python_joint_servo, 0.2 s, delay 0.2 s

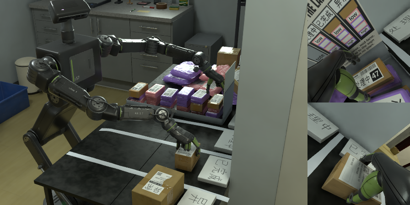R joints 63 -8 -74 37 23 -46 53, 669 71 60, 16 3 -99, 97 15 16, 83, tips 14 -4 125, 24 95 126, 7 92 125, -10 43 56, -22 41 51. L joints 61 68 -67 62 81 -41 1, 566 572 142, 7 2 -100, -99 -15 -7, 87, tips 12 6 124, 24 -96 125, 6 -97 125, -10 -40 66, -21 -39 60. Torso joints 413. Base. Camera 1386 -1243 1073, -51 73 -45, 83 56 -2
right.servo_j([1.102, -0.144, -1.285, 0.649, 0.398, -0.797, 0.917])
right.gripper.move(0.083)
right.move_thumb(0.014, -0.004, 0.125)
right.move_index(0.024, 0.095, 0.126)
right.move_middle(0.007, 0.092, 0.125)
right.move_ring(-0.010, 0.043, 0.056)
right.move_little(-0.022, 0.041, 0.051)
left.servo_j([1.071, 1.188, -1.165, 1.075, 1.420, -0.715, 0.013])
left.gripper.move(0.087)
left.move_thumb(0.012, 0.006, 0.124)
left.move_index(0.024, -0.096, 0.125)
left.move_middle(0.006, -0.097, 0.125)
left.move_ring(-0.010, -0.040, 0.066)
left.move_little(-0.021, -0.039, 0.060)
torso.move(0.413)
base.move(0.000, 0.000, 0.000)

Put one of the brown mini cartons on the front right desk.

right.servo_j([1.146, -0.122, -1.355, 0.696, 0.463, -0.824, 0.951])
right.gripper.move(0.096)
right.move_thumb(0.015, -0.013, 0.122)
right.move_index(0.023, 0.106, 0.124)
right.move_middle(0.007, 0.106, 0.125)
right.move_ring(-0.010, 0.040, 0.062)
right.move_little(-0.022, 0.040, 0.055)
left.servo_j([1.046, 1.187, -1.169, 1.077, 1.421, -0.673, 0.019])
left.gripper.move(0.072)
left.move_thumb(0.016, -0.002, 0.125)
left.move_middle(0.006, -0.096, 0.125)
left.move_ring(-0.010, -0.041, 0.066)
